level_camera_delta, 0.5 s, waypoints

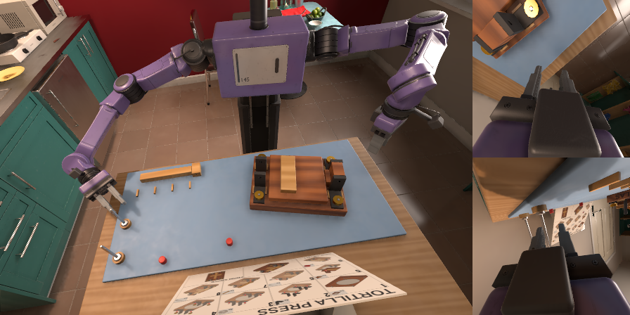R -452 640 373, 70 36 -62, 68 -6 73, 30. L 382 540 482, 0 100 0, 76 0 64, 38. Base. Camera 709, -7 76 65, 100 9 0

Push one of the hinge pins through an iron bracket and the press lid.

R483509487486491495500 L501500500500500500500
